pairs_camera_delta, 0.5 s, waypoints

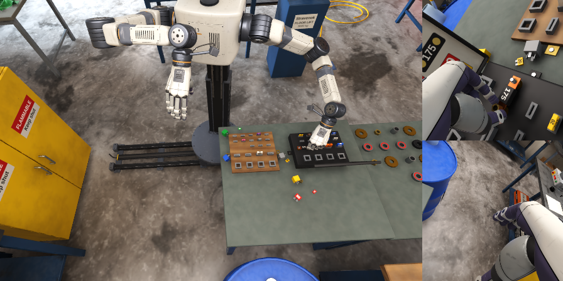R -86 -130 819, 4 50 86, -22 85 -48, 96, tips 15 -12 123, 21 106 124, 4 106 125, -13 107 122, -28 104 102. L 511 28 1193, 3 50 87, 52 -75 41, 2, tips 18 -34 125, 16 -59 124, 7 -44 67, -9 -40 59, -21 -39 54. Base. Camera 2019, -4 -50 -86

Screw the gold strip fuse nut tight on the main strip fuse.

R: position x=+0 y=+1 z=+0 | L: position x=+0 y=+1 z=-1 rotation rx=-0.8 ry=-11.1 rz=-19.0 grip=+5 thumb thumb_x=-1 thumb_y=+3 thumb_z=-1 index index_x=+0 index_y=-3 index_z=+0 middle middle_x=+0 middle_y=+0 middle_z=+0 ring ring_x=+0 ring_y=+0 ring_z=+0 little little_x=+0 little_y=+0 little_z=+0 | base forward=+0 left=+0 turn_left=+0.0
